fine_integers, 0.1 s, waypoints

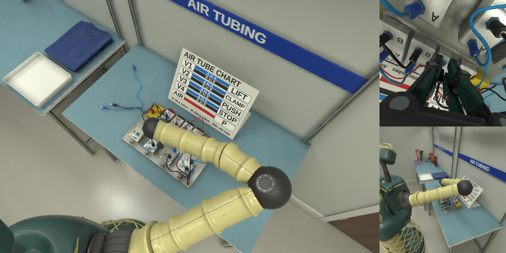R 596 -344 100, 38 -16 -91, 37 93 0, 12. Base. Camera 90 -446 1191, 43 0 -90, -1 -100 0
59575,-34427,10020,5181,26728,-1167,1247,0,0,0

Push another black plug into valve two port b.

59600,-34401,9327,5174,26721,-1142,0,5,8,4
